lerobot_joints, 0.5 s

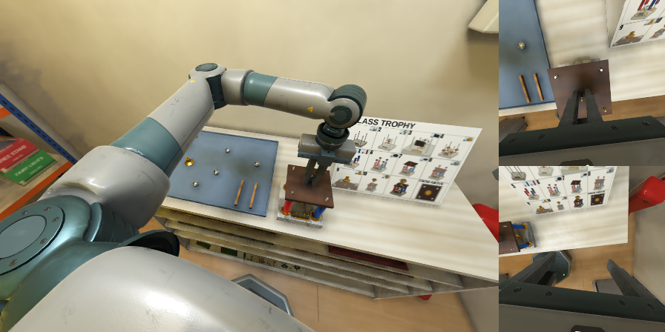R joints 118 59 -93 106 -70 106 -131, 527 -373 355, 0 0 -100, 0 -100 0, 128. L joints 91 19 -86 113 -88 94 -71, 497 10 168, 0 0 -100, 26 -97 0, 16. Torso joints 683. Head 28 49. Camera 125 35 605, 58 31 -75, 47 -88 0
{"right_j1.pos": 118.3, "right_j2.pos": 59.4, "right_j3.pos": -93.4, "right_j4.pos": 105.8, "right_j5.pos": -70.1, "right_j6.pos": 105.9, "right_j7.pos": -131.3, "right_grip.pos": 100, "left_j1.pos": 90.5, "left_j2.pos": 19.1, "left_j3.pos": -85.7, "left_j4.pos": 113.4, "left_j5.pos": -87.9, "left_j6.pos": 93.9, "left_j7.pos": -70.5, "left_grip.pos": 13, "t1.pos": 682.7, "pan.pos": 27.8, "tilt.pos": 48.7}

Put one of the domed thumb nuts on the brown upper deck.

{"right_j1.pos": 118.3, "right_j2.pos": 59.4, "right_j3.pos": -93.4, "right_j4.pos": 105.8, "right_j5.pos": -70.1, "right_j6.pos": 105.9, "right_j7.pos": -131.2, "right_grip.pos": 100, "left_j1.pos": 96.2, "left_j2.pos": 19.9, "left_j3.pos": -81.8, "left_j4.pos": 111.9, "left_j5.pos": -80.7, "left_j6.pos": 97.3, "left_j7.pos": -67.9, "left_grip.pos": 13, "t1.pos": 682.8, "pan.pos": 27.8, "tilt.pos": 48.7}
